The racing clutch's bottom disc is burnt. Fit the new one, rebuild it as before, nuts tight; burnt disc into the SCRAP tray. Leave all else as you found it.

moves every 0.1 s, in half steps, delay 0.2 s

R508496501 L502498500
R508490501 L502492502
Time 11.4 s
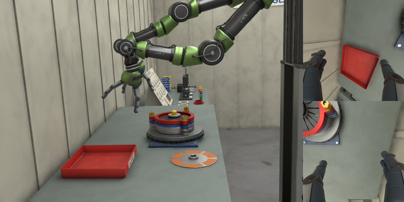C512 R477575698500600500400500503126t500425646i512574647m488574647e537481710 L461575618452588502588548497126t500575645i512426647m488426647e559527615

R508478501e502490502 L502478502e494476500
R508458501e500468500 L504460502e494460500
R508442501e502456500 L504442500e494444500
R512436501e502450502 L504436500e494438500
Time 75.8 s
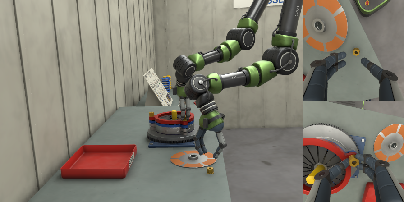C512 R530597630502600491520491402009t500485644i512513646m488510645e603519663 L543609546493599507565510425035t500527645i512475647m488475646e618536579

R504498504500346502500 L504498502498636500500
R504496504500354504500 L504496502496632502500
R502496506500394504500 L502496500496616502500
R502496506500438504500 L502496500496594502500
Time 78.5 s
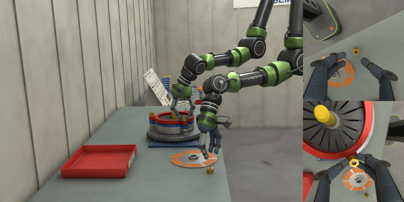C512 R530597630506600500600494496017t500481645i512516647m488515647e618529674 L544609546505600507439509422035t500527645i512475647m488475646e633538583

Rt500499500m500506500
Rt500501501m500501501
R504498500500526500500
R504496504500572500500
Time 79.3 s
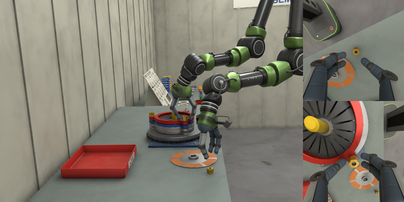C512 R530597630507600498594492467035t500474646i512525647m488526647e616528672 L544609546505600507439509422035t500527645i512475647m488475646e633538583

R502496504502658502500
R502496504502658500500
R504496506502658500500
R504496506502658500500
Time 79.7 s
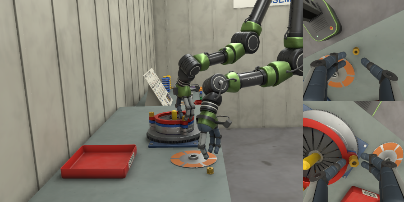C512 R530597630503600492537492407035t500474646i512525647m488526647e606521664 L544609546505600507439509422035t500527645i512475647m488475646e633538583

R506496506502658498500
R506496504502658498500
R506496504502658498500
R504496502502658498500
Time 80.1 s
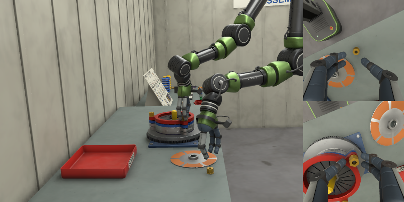C512 R530597630496600493453491412035t500474646i512525647m488526647e595512661 L544609546505600507439509422035t500527645i512475647m488475646e633538583

R504496502500658498500
R504496502500658498500
R506496502498658498500
R506496502498658498500
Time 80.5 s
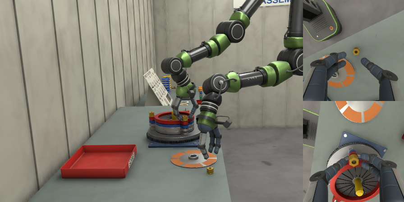C512 R530597630492600499402492480035t500474646i512525647m488526647e590509663 L544609546505600507439509422035t500527645i512475647m488475646e633538583

R504496500498658498500
R504498500498658498500
R504498500498658498500
R504498500498658500500
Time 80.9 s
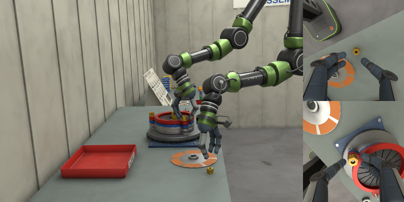C512 R530596630493600505422491561035t500474646i512525647m488526647e597517671 L544609546505600507439509422035t500527645i512475647m488475646e633538583

R502498500496658500500
R502502500496658502500
R502502498496632502500
R502500498496586502500
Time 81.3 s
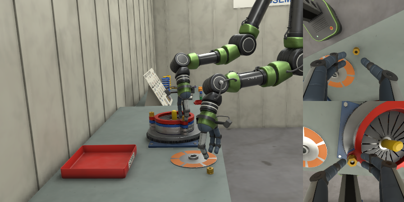C512 R530597630500600509497491600035t500474646i512525647m488526647e608526676 L544609546505600507439509422035t500527645i512475647m488475646e633538583

hold
hold
hold
hold
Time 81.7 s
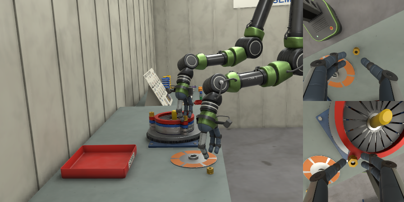C512 R530597630504600506552493585035t500474646i512525647m488526647e615529677 L544609546505600507439509422035t500527645i512475647m488475646e633538583

hold
R502498500500486500500
R502498500500474500500
R500498500500464500500
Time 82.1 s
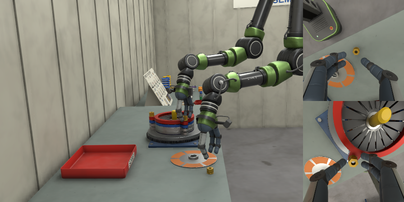C512 R530597630504600506553493584035t500474646i512525647m488526647e616529678 L544609546505600507439509422035t500527645i512475647m488475646e633538583

R502498498500462500500
R502500500500470500500
hold
R502498502
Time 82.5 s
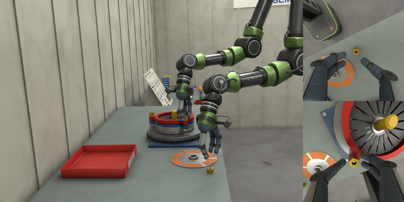C512 R530597629503600507537493593035t500474646i512525647m488526647e614528677 L544609546505600507439509422035t500527645i512475647m488475646e633538583

hold
hold
hold
Rt500505500i500496500m500495500
Rt500513500i500488500m500488500
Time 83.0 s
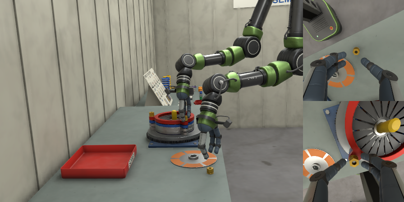C512 R530597629502600507532493595035t500474646i512525647m488526647e613528677 L544609546505600507439509422035t500527645i512475647m488475646e633538583

Rt500513500i500488500m500488500
Rt500506500i500489500m500489500
Ri500494500m500497500
Rt500509497i500496498m500494498
